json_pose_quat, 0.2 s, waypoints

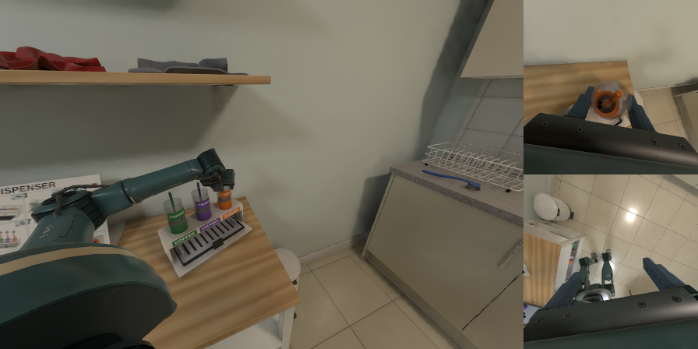R 403 -256 497, 0 0 -100, 0 -100 0, 110. L 515 515 198, 53 38 -76, 59 -80 1, 57. Base. Head 34 27. Camera 105 51 554, 74 50 -45, 56 -83 0
{"right": {"position": [0.403, -0.256, 0.497], "rotation": [0.000, -1.000, 0.000, 0.000], "gripper": 0.110}, "left": {"position": [0.515, 0.515, 0.198], "rotation": [0.106, -0.890, -0.295, -0.332], "gripper": 0.057}, "base": [0.000, 0.000, 0.000], "head": [0.597, 0.466]}

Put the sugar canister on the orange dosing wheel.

{"right": {"position": [0.404, -0.255, 0.497]}, "left": {"gripper": 0.072}}
